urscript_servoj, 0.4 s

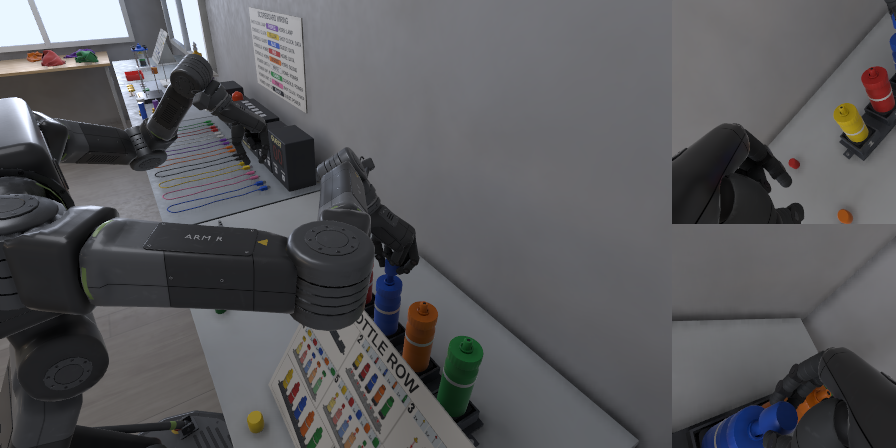R joints 81 40 -88 92 48 -100 109, 540 -277 230, 0 0 -100, 51 -86 0, 21, tips 15 27 124, 24 63 125, 6 64 125, -10 42 56, -22 42 51. L joints 57 30 -36 118 51 -103 31, 452 117 351, 0 0 -100, -91 42 0, 8, tips 15 -30 125, 15 -63 126, 6 -43 75, -10 -40 66, -22 -39 59. Torso joints 389. Base. Camera 82 -684 732, 51 66 -56, 79 -62 -1
servoj([1.4126, 0.7013, -1.5384, 1.6057, 0.8427, -1.7378, 1.9086]) # right
rq_move(199) # right
set_thumb([0.015, 0.027, 0.124]) # right
set_index([0.024, 0.063, 0.125]) # right
set_middle([0.006, 0.064, 0.125]) # right
set_ring([-0.010, 0.042, 0.056]) # right
set_little([-0.022, 0.042, 0.051]) # right
servoj([0.9921, 0.5310, -0.6271, 2.0626, 0.8953, -1.7906, 0.5464]) # left
rq_move(234) # left
set_thumb([0.015, -0.030, 0.125]) # left
set_index([0.015, -0.063, 0.126]) # left
set_middle([0.006, -0.043, 0.075]) # left
set_ring([-0.010, -0.040, 0.066]) # left
set_little([-0.022, -0.039, 0.059]) # left
set_torso([0.389])
set_base([0.000, 0.000, 0.0000])

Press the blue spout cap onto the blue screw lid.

servoj([1.3866, 0.6923, -1.5489, 1.6097, 0.8147, -1.7287, 1.9356]) # right
rq_move(239) # right
set_thumb([0.019, 0.054, 0.114]) # right
set_index([0.022, 0.049, 0.121]) # right
set_middle([0.005, 0.051, 0.119]) # right
set_ring([-0.011, 0.043, 0.056]) # right
set_index([0.016, -0.063, 0.126]) # left
set_middle([0.006, -0.043, 0.074]) # left
set_little([-0.021, -0.039, 0.060]) # left
set_base([0.000, 0.000, -0.0001])
